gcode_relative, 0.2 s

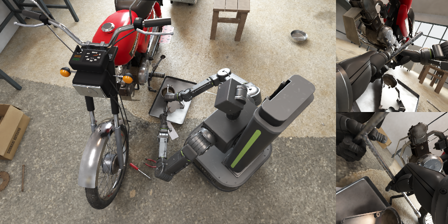R 547 68 180, 40 16 -90, 65 65 40, 0, tips 9 47 98, 17 25 97, 5 37 47, -8 36 47, -18 35 43. L 465 103 179, 21 -96 -16, -91 -14 -39, 0, tips 53 -81 66, 19 -39 47, 5 -37 44, -10 -36 39, -24 -36 37. Base. Camera -157 516 1551, 40 -26 -88, -65 -76 -7

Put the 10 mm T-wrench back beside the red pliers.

T1 G91 G1 X-10.7 Y-16.1 Z-6.6 A-0.7 B1.5 C1.6 S0.0
T1 M100 (index) 0.3 -0.4 -1.4
T2 G91 G1 X-8.4 Y-12.6 Z-6.0 A6.4 B-4.5 C-0.1 S0.0
